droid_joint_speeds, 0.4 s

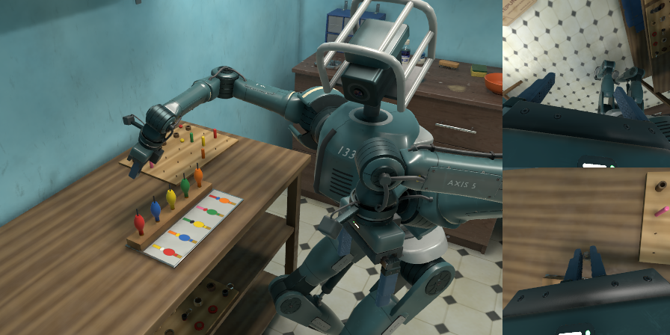R joints 105 48 -101 93 -110 85 81, 580 -311 135, 41 -29 -87, -58 -81 0, 15. L joints 25 127 1 117 133 -98 22, 270 379 282, 0 0 -100, 0 -100 0, 110. Torso joints 244. Base. Camera 611 828 822, -27 -80 -53, -94 33 -2

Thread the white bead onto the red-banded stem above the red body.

[0.02, -0.55, 0.10, -0.11, 0.09, 0.19, 0.28, 1.00, 0.00, 0.00, 0.00, 0.00, 0.00, 0.00, 0.00, 0.00, -0.001, 0.000, 0.000, 0.000]
